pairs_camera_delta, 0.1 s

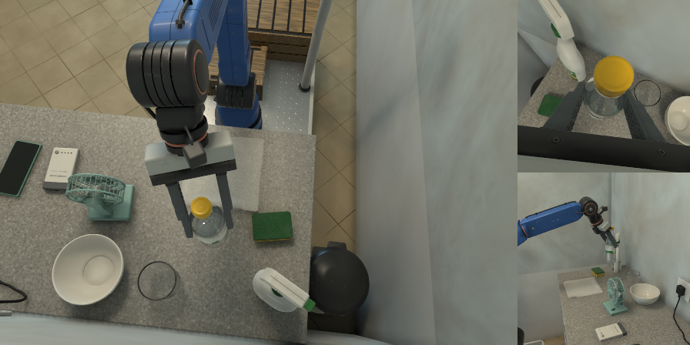R -88 92 624, 11 81 58, -98 20 -10, 60. Camera 863, 2 -36 -93

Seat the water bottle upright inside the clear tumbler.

position x=-40 y=+21 z=-28 rotation rx=-0.6 ry=+0.8 rz=+1.3 grip=-10
